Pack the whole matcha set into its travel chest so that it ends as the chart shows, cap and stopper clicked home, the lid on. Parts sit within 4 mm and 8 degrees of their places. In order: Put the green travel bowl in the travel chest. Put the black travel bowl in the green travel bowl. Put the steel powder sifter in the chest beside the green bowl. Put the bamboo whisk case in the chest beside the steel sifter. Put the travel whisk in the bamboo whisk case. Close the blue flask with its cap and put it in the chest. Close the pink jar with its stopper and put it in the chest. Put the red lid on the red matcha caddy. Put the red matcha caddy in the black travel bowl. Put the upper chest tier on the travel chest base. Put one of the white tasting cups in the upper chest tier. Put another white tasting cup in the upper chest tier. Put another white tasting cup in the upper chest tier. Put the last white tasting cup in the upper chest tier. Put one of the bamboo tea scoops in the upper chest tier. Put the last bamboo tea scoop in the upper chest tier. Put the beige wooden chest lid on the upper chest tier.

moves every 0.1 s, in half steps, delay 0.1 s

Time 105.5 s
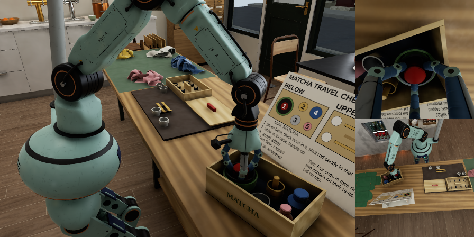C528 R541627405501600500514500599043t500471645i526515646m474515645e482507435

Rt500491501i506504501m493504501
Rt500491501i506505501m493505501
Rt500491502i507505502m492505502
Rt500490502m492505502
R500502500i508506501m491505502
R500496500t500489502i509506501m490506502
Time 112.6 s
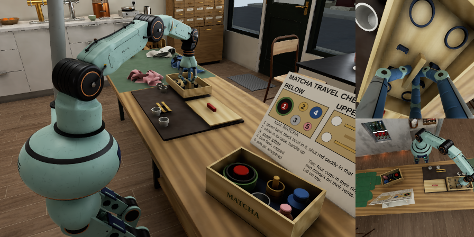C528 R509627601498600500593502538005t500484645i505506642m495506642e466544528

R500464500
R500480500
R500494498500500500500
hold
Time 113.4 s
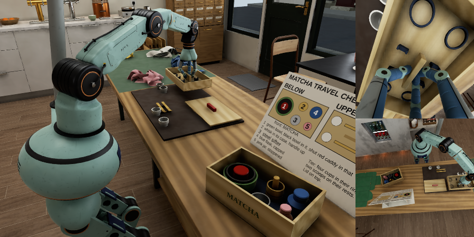C528 R509618597498600500592502538005t500484645i505506642m495506642e466536525

R519472403500496500500
R524478386500494500500
R525484380500494500500
R524490376498494500500
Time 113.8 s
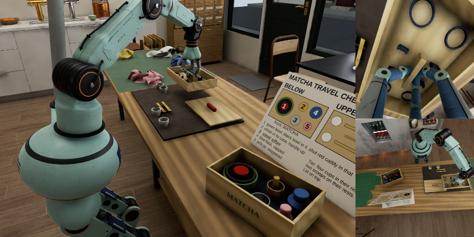C528 R514614577499600501591501541005t500484645i505506642m495506642e467516509

R523490374498494500500
R525490373498494500500
R526492377498496500500
R526492377498496500500
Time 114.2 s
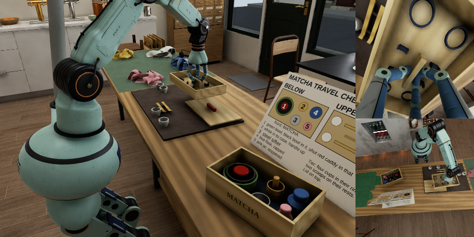C528 R521612546499600500589501546005t500484645i505506642m495506642e467504494

R526492375498494500500
R526492375498494500500
R526492375498494500500
R526490375
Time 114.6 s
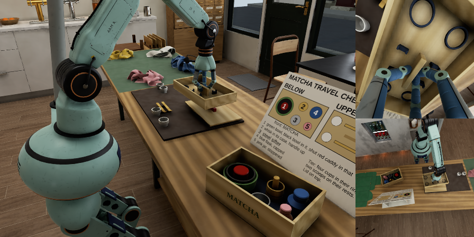C528 R526611522499600500587501549005t500484645i505506642m495506642e467497481

R526490377500496500500
R526492377500494500500
R526492377498494500500
R526492377498494500500
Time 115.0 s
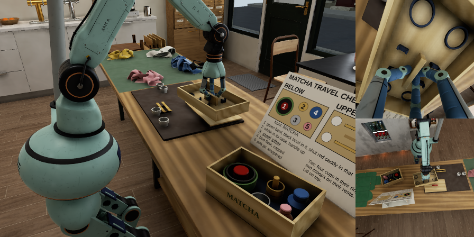C528 R532609494499600501585500552005t500484645i505506642m495506642e466494470

R526492375498494500500
R526492377498494500500
R528492375498496500500
R528494375498496500500
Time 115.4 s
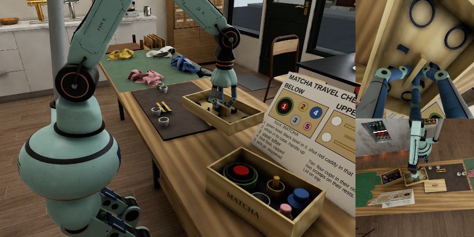C528 R538607467499600501583500556005t500484645i505506642m495506642e468494461

R528492375498494500500
R528492377498494498500i475482475
R528492375498496498500
R528492375498496500500
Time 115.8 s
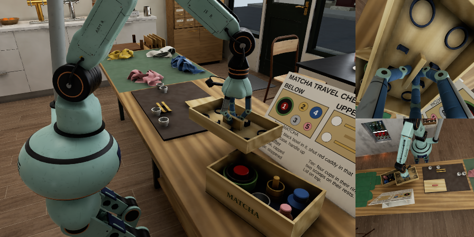C528 R543606439499600500580500559005t500484645i505506642m495506642e473497451

R528494375498494500500
R528496375500494498500
R528498377500494498500
R525506383498496500500
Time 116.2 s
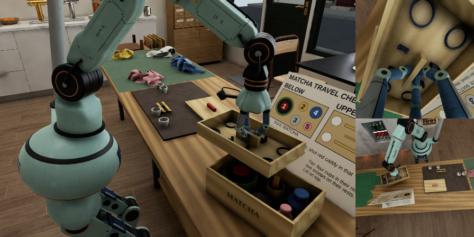C528 R550605412500600501578500563005t500484645i505506642m495506642e479503438

R520518401498496500500
R514528432
R508532468
R504520489
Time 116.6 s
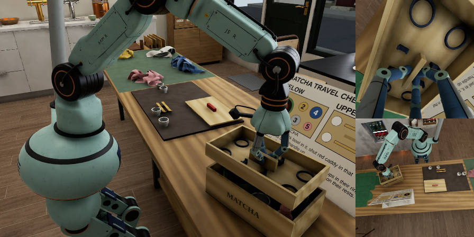C528 R554611393499600500576500565005t500484645i505506642m495506642e484511429

hold
hold
hold
R498506502500498498500
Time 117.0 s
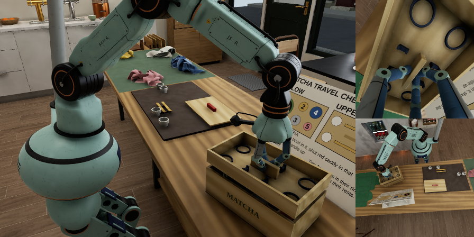C528 R554611392500600500576500565005t500484645i505506642m495506642e484512429

R498514502
R500518502
R500516500500498500500
R500510500
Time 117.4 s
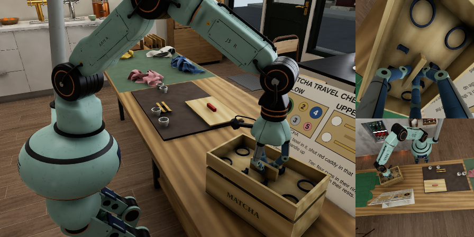C528 R554615393500600500576500565005t500484645i505506642m495506642e485513429

hold
hold
R500498498
R501494496
hold
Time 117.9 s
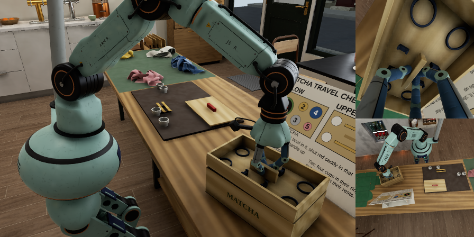C528 R554614392500600500575500566005t500485645i505506642m495506642e485513429

R502500498
R500504500
R500504502
R500502502
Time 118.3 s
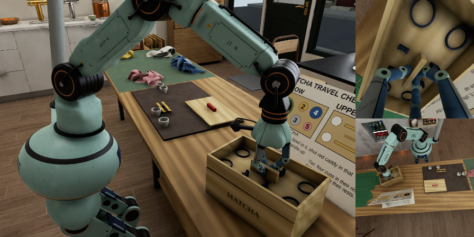C528 R554615392500600500575500566005t500485645i505506642m495506642e485513429

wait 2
R500500500t500522487i480485483m521486482
Rt500508496i493495495m508495495
Rt500499500i501500500m499500500
Rt500497500i502501500m497501500
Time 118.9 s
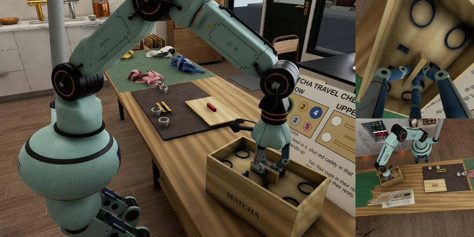C528 R554615392501600500575500566007t500483645i506507642m494507643e485513429

Rt500495500i504502500m496502500
Rt500492500i510504502m490504502
Rt500492501i514505504m488505503
Rt500497501m490504503
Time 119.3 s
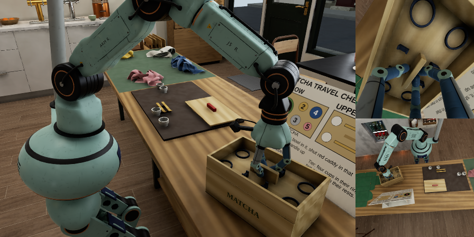C528 R554615392500600500575500566025t500475646i514511644m485511644e485513429

R500496500i507502502m493502502
R500480500
R500464500
R498458500i501500500
